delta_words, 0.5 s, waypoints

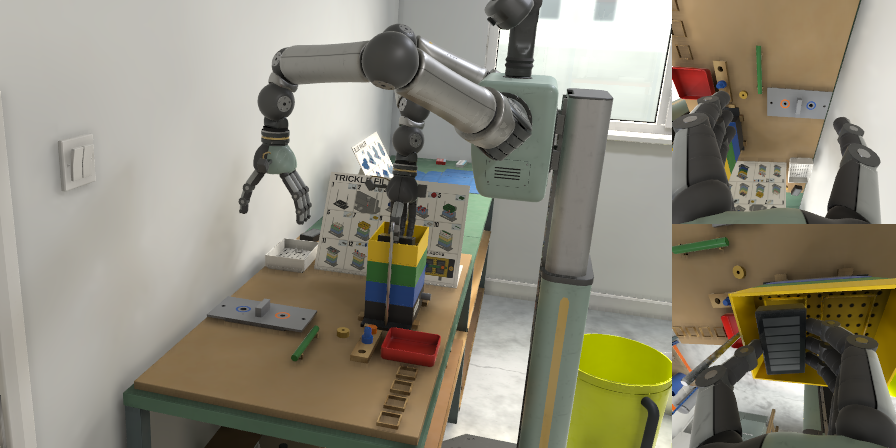R 171 507 1581, -6 98 -17, 27 18 95, 45, tips 0 -32 145, 23 31 146, 0 30 147, -23 30 147. L -118 408 1419, -1 100 0, -96 -1 28, 120, tips 0 70 146, 23 -68 147, 0 -68 147, -23 -68 147. Base. Camera 739, 1 29 96, 100 -4 0

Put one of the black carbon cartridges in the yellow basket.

R right 1 down 22 near 1 tipaway 0 close 15t500516496i500491498m500490498r500490498 L right 0 tipaway 0 close 31t500486500i500520499m500520499r500520499 B500500500
